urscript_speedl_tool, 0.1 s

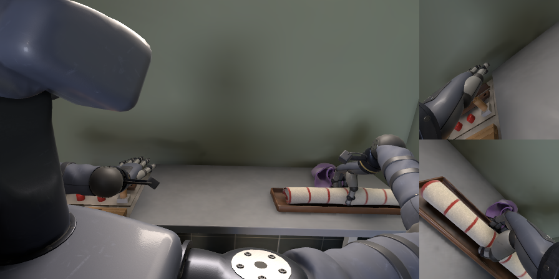R 422 426 721, 0 100 0, -15 0 99, 38, tips 17 16 125, 21 70 126, 4 68 126, -13 66 122, -28 64 109. L -210 422 729, 1 88 47, -3 47 -88, 29, tips 56 -104 74, 27 -144 97, 4 -153 102, -17 -145 97, -40 -123 85. Base. Camera 1320, 1 33 94, 100 -2 0

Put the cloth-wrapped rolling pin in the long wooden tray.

speedl(in_tool([0.000, 0.009, 0.025, 0.00, 0.00, 0.00]), a=5) # right
rq_move(194) # right
set_thumb([0.000, 0.000, 0.000]) # right
set_index([0.000, 0.000, 0.000]) # right
set_middle([0.000, 0.000, 0.000]) # right
set_ring([0.000, 0.000, 0.000]) # right
set_little([0.000, 0.000, 0.000]) # right
speedl(in_tool([0.000, 0.000, 0.000, 0.00, 0.00, 0.00]), a=5) # left
rq_move(177) # left
set_thumb([0.000, 0.000, 0.000]) # left
set_index([0.000, 0.000, 0.000]) # left
set_middle([0.000, 0.000, 0.000]) # left
set_ring([0.000, 0.000, 0.000]) # left
set_little([0.000, 0.000, 0.000]) # left
set_base([0.000, 0.000, 0.00])
